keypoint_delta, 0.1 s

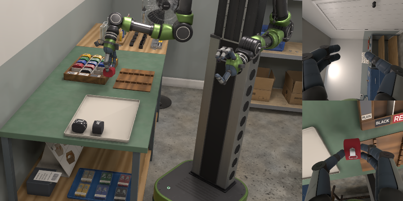R -166 722 1828, 0 100 1, 26 -1 97, 33, tips 0 -25 145, 12 25 147, -12 25 147. L 286 496 1335, -69 -16 -71, -3 98 -20, 55, tips 0 37 135, 12 -35 135, -12 -36 136. Base. Camera 845, 3 44 90, 100 -7 0

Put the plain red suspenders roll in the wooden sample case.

R466501588507501516494500489t500510497i500493498m500491498 L500500500500495502499504500t500500500i500500500m500500500 B500500500
